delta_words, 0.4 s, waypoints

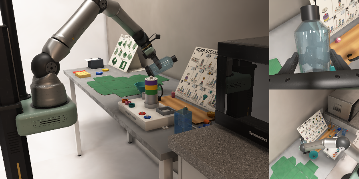R 132 326 1603, 54 83 -9, -11 -3 -99, 75. Base. Camera 491, -1 28 96, 100 4 0

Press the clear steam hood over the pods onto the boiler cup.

R left 21 up 47 near 81 tipnear 12 cw 15 tipright 27 close 12 B500499500
